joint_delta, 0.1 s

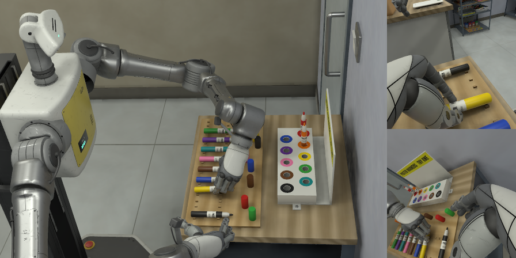R joints 11 72 -5 92 -51 68 -154, 521 -346 177, -27 91 -32, 93 16 -34, 104, tips 9 -10 133, 25 112 135, 6 113 135, -11 113 131. L joints 64 27 -53 95 101 -75 -10, 527 -81 34, -43 0 -90, 0 100 0, 5, tips 16 -35 135, 17 -66 136, 7 -48 78, -10 -43 68. Torso joints 658. Base. Camera 708 -1314 1269, -14 77 -63, 99 10 -10

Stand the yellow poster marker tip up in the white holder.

Rt500500500i500500500m500500500r500500500 L517516504535485506524495t501497500i500502499m500500500r500500500
